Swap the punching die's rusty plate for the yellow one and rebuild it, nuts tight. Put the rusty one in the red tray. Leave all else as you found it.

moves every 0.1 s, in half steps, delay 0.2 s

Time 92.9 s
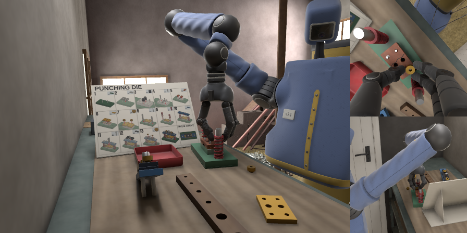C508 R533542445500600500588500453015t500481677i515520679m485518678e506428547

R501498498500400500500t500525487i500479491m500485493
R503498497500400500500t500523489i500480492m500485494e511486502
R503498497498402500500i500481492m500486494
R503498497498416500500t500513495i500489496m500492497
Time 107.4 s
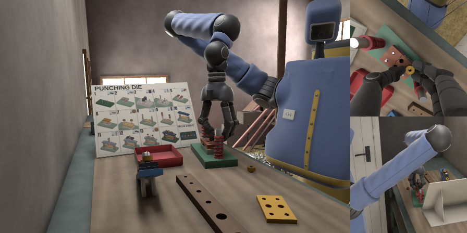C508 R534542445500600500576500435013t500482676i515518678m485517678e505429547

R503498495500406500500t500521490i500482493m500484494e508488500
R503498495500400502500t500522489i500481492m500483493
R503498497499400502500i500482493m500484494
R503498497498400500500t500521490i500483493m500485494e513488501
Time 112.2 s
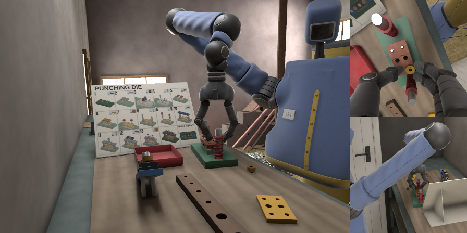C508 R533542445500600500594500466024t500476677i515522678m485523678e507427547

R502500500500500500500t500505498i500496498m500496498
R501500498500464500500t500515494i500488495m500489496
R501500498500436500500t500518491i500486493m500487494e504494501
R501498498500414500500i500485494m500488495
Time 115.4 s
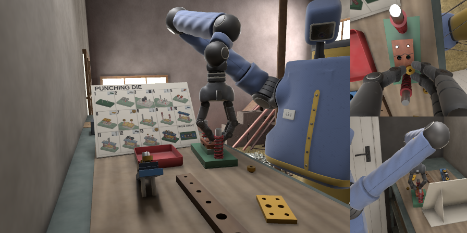C508 R533542444500600500599500510009t500484675i515516677m485515677e508426547

R503498497500438502500t500503499i500497499m500497499e508492500
R504496499500464500500t500499500i500501500m500501500
R502496500500484500500t500498500i500502500m500502500
R502496500500506500500t500497500i500503500m500503500
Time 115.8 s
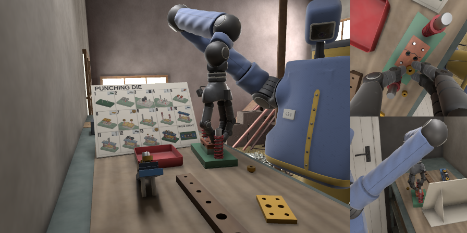C508 R534542444500600500576500565010t500483676i515516677m485516677e510423546

R502496500500544500500t500496500i500504500m500505500
R502496500500576500500t500495500i500505500m500506500e488512503
R500496502500594500500t500496500i500506500m500504500
R500498502500600500500i500503500e486516503
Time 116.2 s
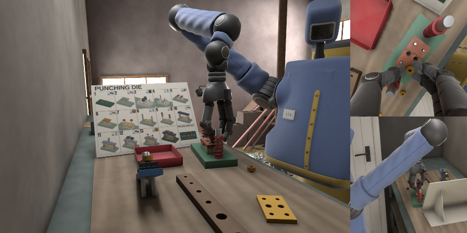C508 R534542444500600500580500560017t500479676i515519678m485519677e510424547

R502500501500600500500
R504498501502600500500t500502500i500499500m500499500e488516501
R505498503502600500500t500504500i500491500m500496500
R505498503500596500500
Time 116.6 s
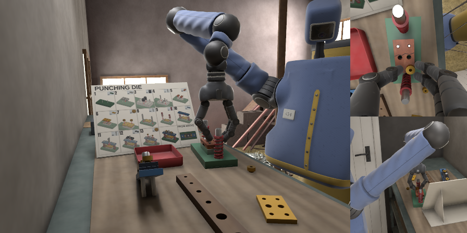C508 R533542444500600500600500495025t500476676i515524678m485523678e508426547

R504500501500566500500t500504500i500496500m500496500e490512502
Rt500504500i500496500m500496500
R501500498500484500500t500504500i500501500m500496500
R501500498500452500500t500499500m500496500
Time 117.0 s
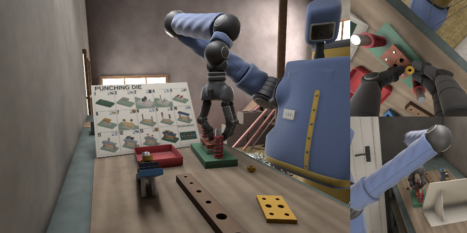C508 R534542445500600500577500436016t500480676i515517678m485520678e505429548

R501500498500426500500t500508497i500494498m500496498e506492499
R501498496500410502500t500518492i500484494m500489495
R503498495500400502500t500526487i500477490m500483492
R503498497500398500500e511488502
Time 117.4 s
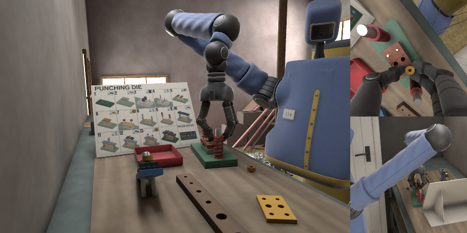C508 R534542445500600500592500460013t500481676i515518678m485516677e506428547

R503496497500400500500t500524488i500479491
R503496497498404500500e513486503
R503496497498422500500t500524488m500484493
R504496499499458502500
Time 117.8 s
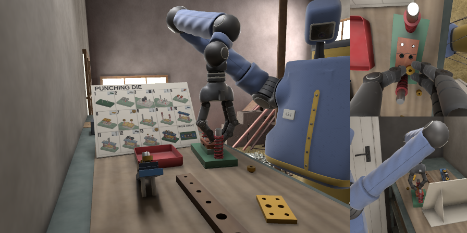C508 R534542444500600501595500531009t500484675i515516677m485515676e509425546

hold
R502496500500500500500t500522489i500480492m500485494
Rt500517492i500484494m500489496
Rt500516493i500485494m500490496
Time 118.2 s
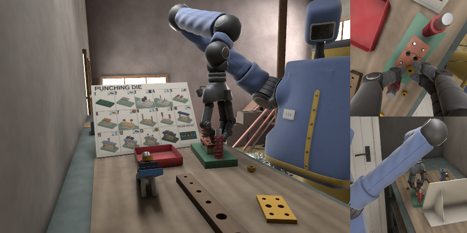C508 R534542444500600500578500563009t500484675i515516677m485515676e510423546

R502496500500494500500t500509496i500492497m500494498
R502496500500484500500t500501500i500499500m500499500
R502496500500480502500t500499500i500501500m500501500
R502496500t500498500i500502500m500502500
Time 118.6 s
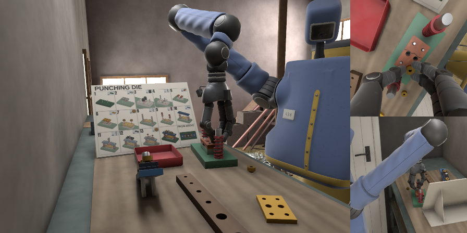C508 R534542444500600500577500564010t500483675i515516677m485515677e510423547

R502496500500514500500t500497499i500503499m500503499
R502496500500550500500t500497499i500503499m500503499e489510507
R500496502500580500500m500503500
R502498501500594500500m500502500e487514505
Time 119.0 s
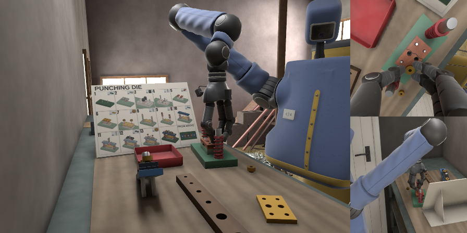C508 R534542444500600500574500567015t500481676i515519678m485518677e510423546

R502498501500600500500m500501500
R502498501500600500500
R502498501502600500500t500501502i500498501m500499502e486518503
R503500503502600500500
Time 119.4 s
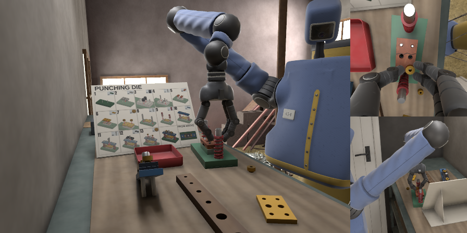C508 R533542444500600500600500509020t500478675i515521677m485520677e508426547

R506498501500592500500t500502501i500497501m500498501e490514500
R504500501500558500500t500505500i500502500m500495500
R502500500500518500500t500504499i500498499m500497499
R502500500500476500500t500514494i500489496m500489496
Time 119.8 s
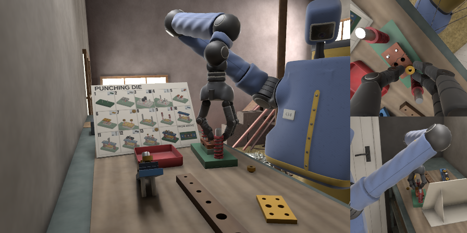C508 R534542445500600500581500442018t500479677i515520678m485520678e506429547

R503498497500446500500t500522489i500481493m500483492
R503498497500422500500t500523488i500481492m500482492e508490498
R503496495500408502500t500526487i500480492m500481492
R503496495500400502500t500526487m500481492e512484499
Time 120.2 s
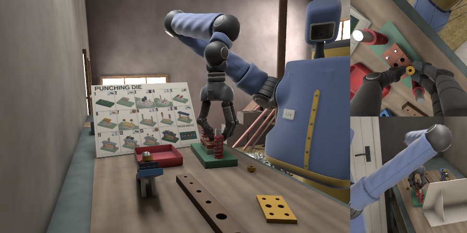C508 R533542445500600500586500450010t500483675i515517677m485515677e505429547

R503496497500398500500i500480492
R503496497500400500500e511486503
R503496497498404500500t500525487i500481492m500482492
R503496497498422500500t500512495i500491497m500491497
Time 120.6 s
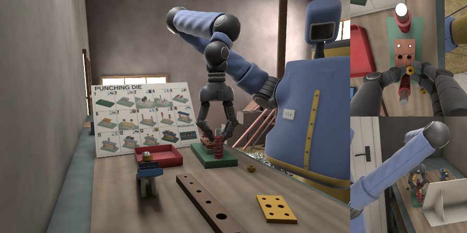C508 R533542444500600500598500518009t500484675i515516677m485514676e508426547

R504496499500450502500t500499500i500499500m500500501e506492501
R504496499500474502500t500498500i500501500m500501500
R502496500t500497500i500503500m500502500
R500496500500520500500t500497499i500504499m500504499
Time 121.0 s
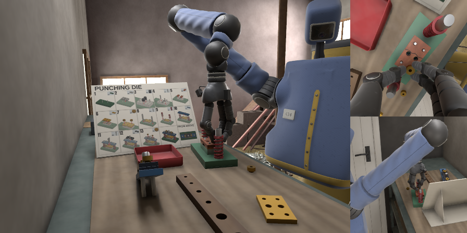C508 R534542444500600500574500567011t500483675i515517677m485515677e510423546

R500496500500558500500e491510506
R502498501500586500500i500502500m500503499
R502498501500596500500e485516506
R502498501500600500500t500499501
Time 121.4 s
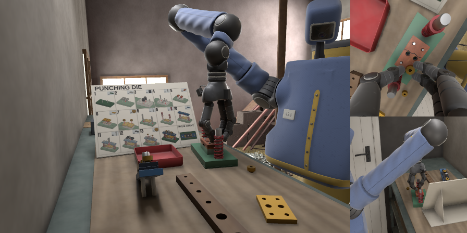C508 R534542444500600500583500556018t500479675i515521677m485519677e510424547

R502498501500600500500t500498501i500501501m500502501e484518504
R503498503500600500500t500501502i500497501m500499502
R503498503502600500500t500502501e488516503
R504500501502586500500t500503501i500496500m500497501
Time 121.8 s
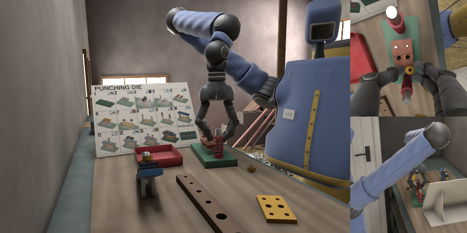C508 R533542444500600500599500487021t500478675i515522677m485520676e507427547

R504500499500550500500t500505500i500499500m500495500
R504498499500508500500t500501499i500499499m500498499
R502498500500470500500t500510496i500492497m500492497
R501498498500442500500t500516493i500486495m500488495e506490501
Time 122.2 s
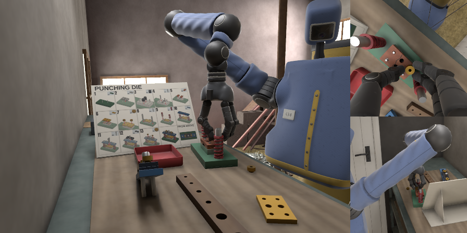C508 R534542445500600500576500435016t500480677i515519678m485519678e505429547

R503496497500418500500t500517493i500486495m500488495
R503494495500404502500t500519491i500483494m500486494
R503494495500400500500t500522489i500482493m500484493e513486501
R503492497498400500500t500525487i500479491m500481492
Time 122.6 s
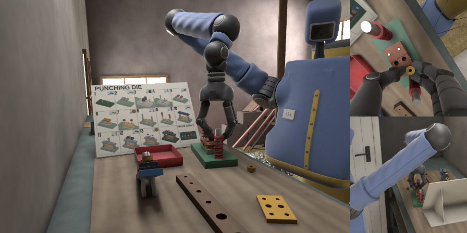C508 R533542445500600500594500467011t500483676i515517677m485516677e507428547

R503492497498402500500
R503494497499406502500t500526487i500478491m500481492e512484499
R503494497500436502500i500479491
R504492499500474500500
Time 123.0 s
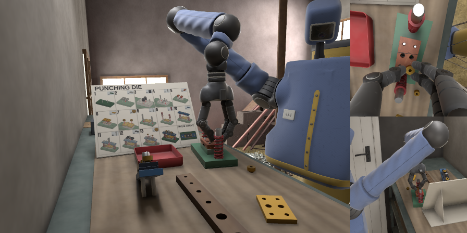C508 R534542444500600500593500538010t500483675i515516677m485515677e509425547

hold
Rt500524488i500480492m500482493
R502494500500500502500t500521490i500483493m500485494
R504494499500490502500t500509497i500493498m500493498
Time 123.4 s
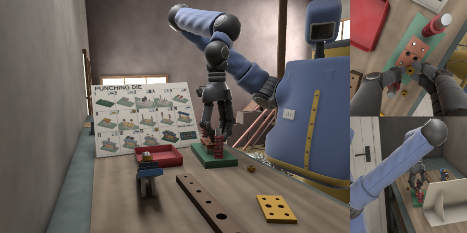C508 R534542444500600500578500562009t500484675i515516677m485515677e510423547

R504494499500480500500t500499500i500501500m500500499
R502494500500482500500t500498500i500502500m500502500
R502496500500494500500t500498499i500503499m500503499
R502498500500528500500t500497499i500503499m500504499
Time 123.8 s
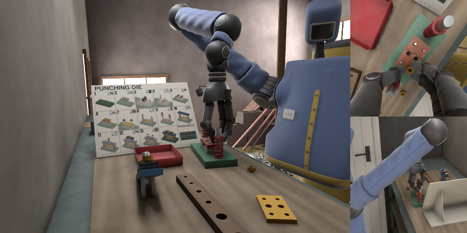C508 R534542444500600500574500568012t500482676i515517678m485516677e511423546

R500498500500564500500m500503500e489512505
R500498502500588500500i500502500
R502498501500598500500t500498501i500502501m500503501e487516505
R502500501500600500500t500498501i500502501
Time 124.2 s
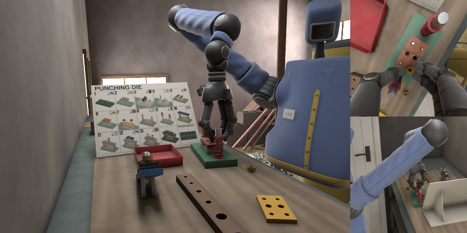C508 R534542444500600500585500553019t500479675i515521677m485520677e510424547

R502498501500600500500t500497501m500503501
R503498503502600500500t500503501i500496501m500496501e486518501
R505500503502600500500i500496500
R506500501500580500500t500504500i500495500m500495500e492512500
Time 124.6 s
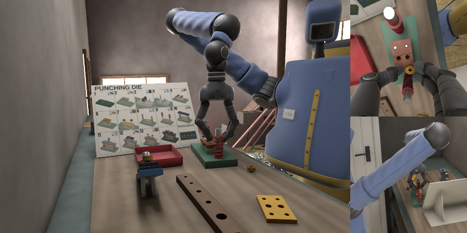C508 R533542444500600499599500484023t500476676i515523678m485522678e507427548

R504500499500542500500t500505500i500494500m500495500
R502498500500500500500t500507497i500495498m500494498
R502498500500464500500t500517492i500487494m500486494
R501498498500436500500t500525487i500480491m500480491
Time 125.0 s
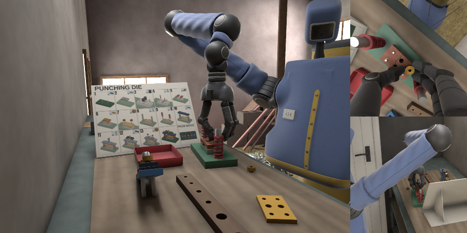C508 R534542445500600500576500435016t500480677i515518678m485518679e505429547

R501496498500416500500t500520490i500483493m500485493e510488500
R503494495500404502500t500524488i500480491m500482492
R503492495500400502500e515482501
R503492497500400500500t500525488i500478491m500481492e513484503
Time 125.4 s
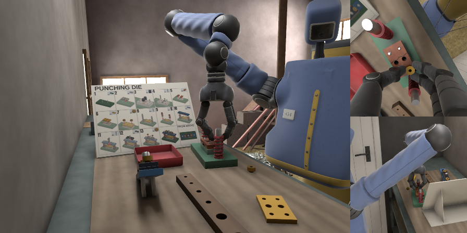C508 R533542445501600500595499470010t500483675i515517677m485515677e506428547

R503492497498402500500e513484503
R503492497498410500500
R504492499499444502500
R502492500500478502500
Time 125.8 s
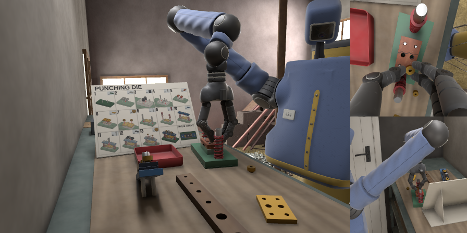C508 R534542444500600500591499541010t500483675i515517677m485515677e509424547

Rt500524488i500480491m500482492
hold
R502494500498500500500t500518492i500485494m500487495
R502494500498490500500t500506498i500495499m500495499
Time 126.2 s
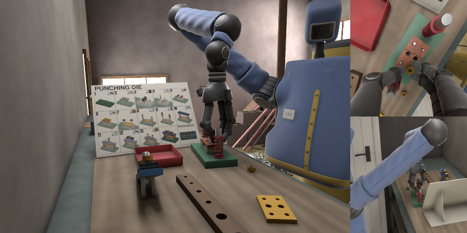C508 R534542444500600500578500563010t500483675i515517677m485515677e510423546

R502492500500480500500t500499500i500501500m500501500
R501494498500484500500t500498500i500502500m500502500
R501498498500500500500t500497499i500503499m500503499
R502498500500536500500t500496499i500503499m500503499e497506503
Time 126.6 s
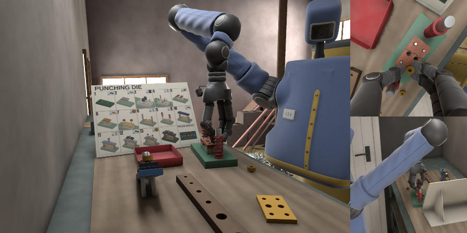C508 R534542444500600500573500568013t500481676i515518678m485516678e510423547

R500498502500570500500t500497500m500503499
R500496502500592500500t500499500i500502500
R500498502502598500500t500499500m500503500e486516501
R502500501502600500500t500499501
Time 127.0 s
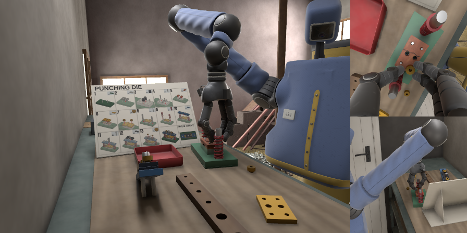C508 R534542444500600500587500550020t500478675i515521677m485520677e510424547

R504498501502600500500t500498501i500501501m500501501e488514501
R505498503500600500500t500502501i500497501m500497501
R505498503500598500500t500504501e486516503
R504500501500574500500i500495500m500495500
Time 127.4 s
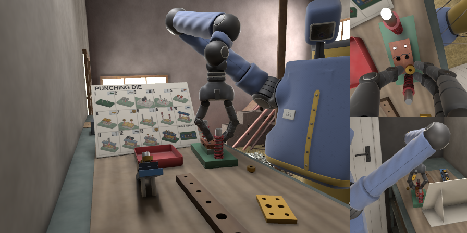C508 R533542444500600500598500480023t500476676i515522678m485522677e507427547

R504500499502534500500t500505500i500494500m500495500
R502500500502492500500t500503499i500497499m500497499
R502498500500458500500t500513494i500490496m500490496
R501498498498430500500t500520490i500485493m500486493e507492504
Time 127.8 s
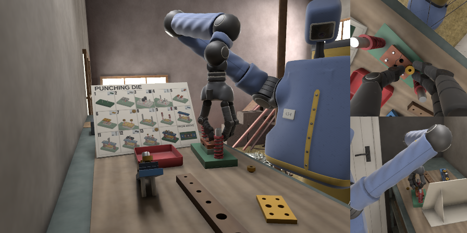C508 R534542445500600500576500434016t500480677i515519678m485518678e505429547

R501496498500412500500t500518492m500487495
R503494495500402502500t500521490i500484493m500484493
R503496495499400502500t500524488i500481492m500481492e513486501
R503496497498400500500i500480491
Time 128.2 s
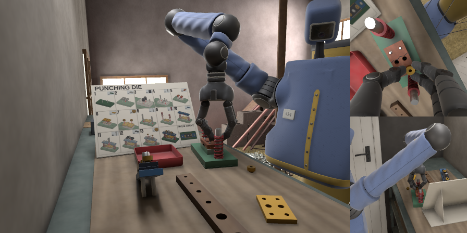C508 R533542445500600500597500474010t500484675i515516677m485516677e507427547

R503494497500404500500t500524487i500479491m500480491e513486501
R503496497500416500500t500524488
R503498497500452502500
hold
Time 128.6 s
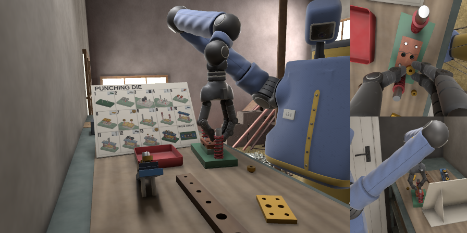C508 R534541444500600500590500544009t500484675i515516677m485516677e509424547

R502498500500498500500
Rt500518492i500484494m500484494
Rt500516494i500485495m500486495
R502494500
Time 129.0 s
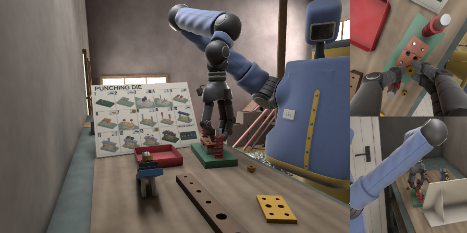C508 R534542444500600500578500563009t500485675i515516677m485516677e510423547

R504484499t500516493i500486494
R504466499t500515493i500487495m500487495
R504440499t500514494i500488495m500489496e523472517
R502424493t500513494i500489495e531464517
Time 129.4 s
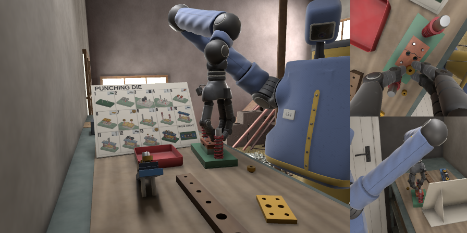C508 R534540444500600500578500563009t500484676i515516677m485515677e511423547

R501426479i500489496m500490496
R500444459m500489496
R499468430t500514494i500488495m500488495
R500488407t500516492i500486494m500486494
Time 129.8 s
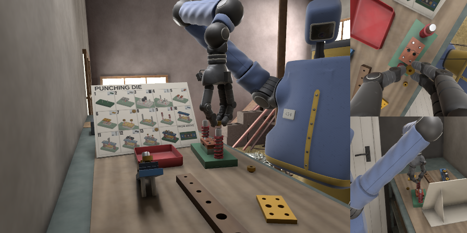C508 R534527442500600500578500563010t500483676i515516677m485516677e516416549

R501498395t500519491i500484493m500485493e516498404
R501498395t500517492i500486494m500486494
R502498399t500519491i500483493m500484493
R499508412t500520490m500483493
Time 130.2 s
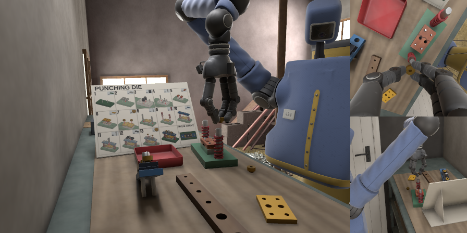C508 R533523425501600501578499562009t500484675i515516677m485515677e520415532

R500530432
R500554457
R502578481i500482493e472540470
R503594495e464546478
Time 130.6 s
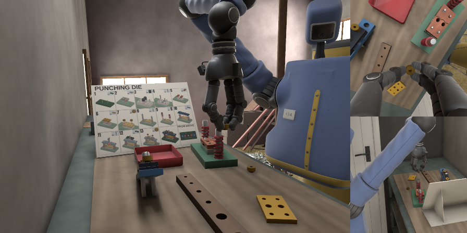C508 R532526406501600501578499562009t500484675i515516677m485515677e522417514

R504600499e460552479
R502590500e464552480
R502572500e471542484
R504548501e481530490
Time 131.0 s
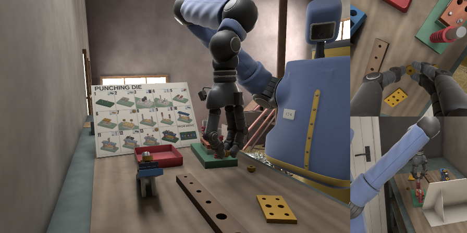C508 R532545403500600501578499563009t500484675i515516677m485515677e516426508

R504526501
R502514500t500516493i500485493m500486494
Rt500512495i500488495m500489496
R502500500t500513495
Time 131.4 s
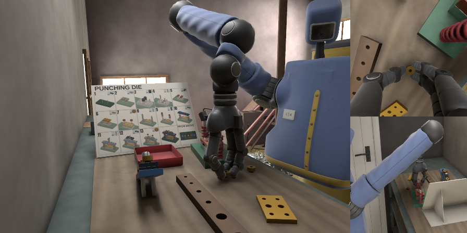C508 R532557404500600500578500563009t500484675i515516677m485515677e512432505

Rt500516493i500486494m500487494
hold
Rt500511496i500490497m500491497
Rt500502499i500498499m500498499
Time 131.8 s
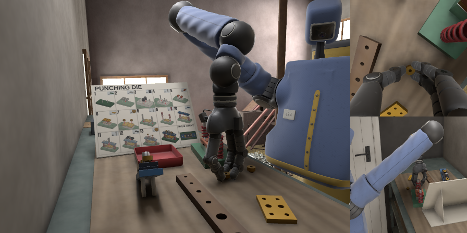C508 R532557404500600500578500563009t500484675i515516677m485515677e512433505

Rt500499500i500501500m500501500
Rt500498500i500503500m500502500
Rt500497500i500503500m500503500
Rt500494500i500506500m500506500
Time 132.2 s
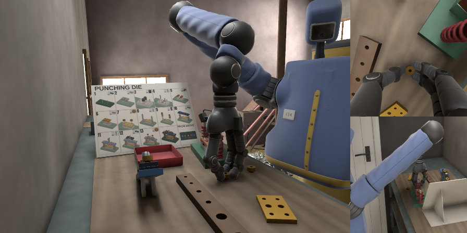C508 R532557404500600500578500563011t500483675i515517677m485517677e512433505

Rt500490501i500509501m500509501
Rt500489501i500510501m500510501
Rt500490501i500509501m500509501
Rt500492501i500507501m500507501
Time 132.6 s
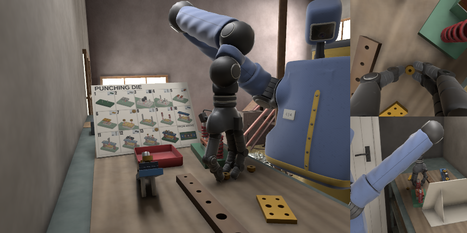C508 R532557403500600500578500563020t500478675i515521677m485521677e512433505

R504496499t500494501
R504482499t500503500i500498500m500498500
R502458500500502500500t500507499i500495499m500495499
R502426500500510500500t500505499i500497499m500497499
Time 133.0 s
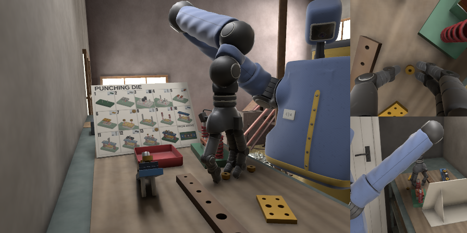C508 R532557403500600500578500563038t500468676i515529678m485529678e512433505

R504404501500516500500t500498500i500503500m500503500e526456522
R504394501500520502500t500493501i500507501m500507501
R502396508500520500500
R500412525502520500500
